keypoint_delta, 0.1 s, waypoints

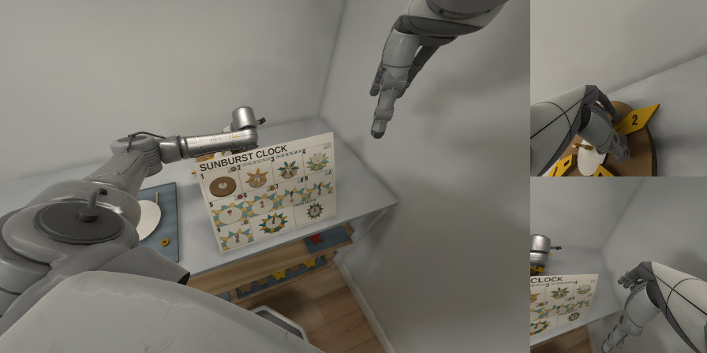R 172 155 276, 0 100 0, 44 0 90, 104, tips 9 -10 133, 25 112 135, 7 113 135, -11 113 131. L -131 589 683, 0 100 0, 65 0 -76, 17, tips 16 -27 122, 18 -74 123, 7 -47 75, -11 -43 67. Base. Head 26 49. Camera 1480, 0 76 65, 100 0 0

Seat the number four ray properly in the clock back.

R501500500499501501499500501t500500500i500500500r500500500 L501501500502499496495499502t500500500i500500500m500500503r500500502
